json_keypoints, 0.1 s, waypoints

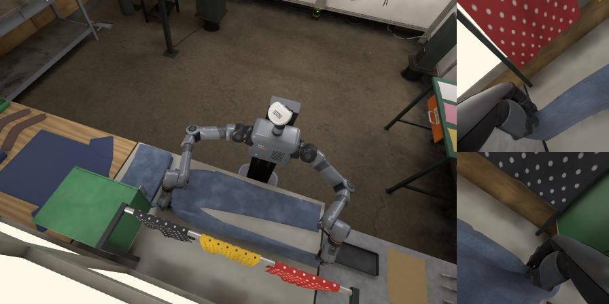R 613 -487 970, -1 0 -100, 98 -18 -1, 0, tips 18 43 122, 24 58 125, 6 59 125, -13 50 121. L 618 384 1012, -1 -1 -100, -100 0 1, 0, tips 17 -44 121, 24 -57 125, 6 -56 124, -13 -50 121. Base. Camera 918 -88 2290, -50 -12 -86, -30 95 5
{"right": {"points": [613.6, -487.4, 1090.1, 603.1, -485.2, 970.2, 622.8, -488.8, 970.1], "thumb": [17.9, 42.6, 122.0], "index": [24.5, 58.3, 125.4], "middle": [5.6, 58.8, 125.4], "ring": [-12.8, 50.2, 121.0]}, "left": {"points": [619.7, 384.9, 1132.0, 608.2, 384.2, 1012.2, 628.2, 384.1, 1011.9], "thumb": [16.8, -44.2, 120.9], "index": [24.4, -57.2, 125.1], "middle": [5.6, -55.6, 123.6], "ring": [-12.9, -50.5, 121.0]}, "base": [0.0, 0.0, 0.000]}

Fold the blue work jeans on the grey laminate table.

{"right": {"points": [613.5, -488.3, 1090.8, 602.9, -486.3, 970.9, 622.6, -490.0, 970.8], "thumb": [22.9, 75.6, 102.4], "index": [22.5, 32.3, 112.4], "middle": [5.6, 44.7, 118.3], "ring": [-13.1, 51.9, 121.0]}, "left": {"points": [619.8, 386.0, 1133.3, 608.3, 384.9, 1013.4, 628.5, 385.1, 1013.2], "thumb": [21.9, -75.1, 102.8], "index": [22.4, -32.5, 113.1], "middle": [5.6, -47.0, 118.7], "ring": [-13.1, -51.9, 120.8]}, "base": [-3.0, 0.0, 0.000]}
